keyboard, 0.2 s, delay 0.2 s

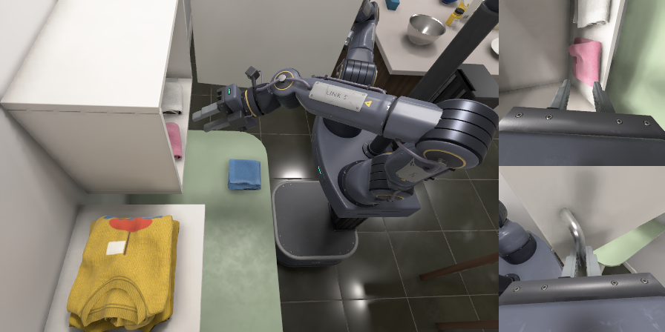R 272 564 735, -40 57 -72, -87 0 49, 12. L -67 535 445, -85 52 -4, 52 85 2, 37. Base. Camera 1735, 8 85 52, 100 -9 0

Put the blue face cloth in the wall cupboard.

R> x12 L> d4 f3 w1 q1 l1
